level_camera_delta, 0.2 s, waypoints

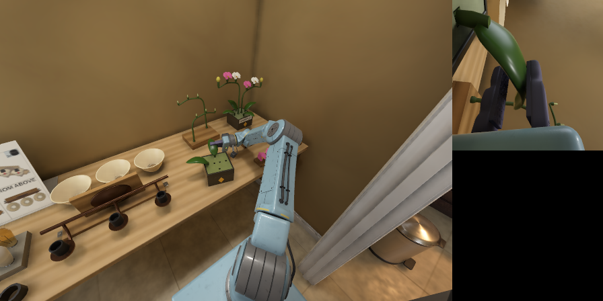R -70 560 685, -96 -1 -28, 12 -92 -36, 20. Camera 695, 0 66 75, 100 0 0

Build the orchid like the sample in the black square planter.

R505498501499499499499
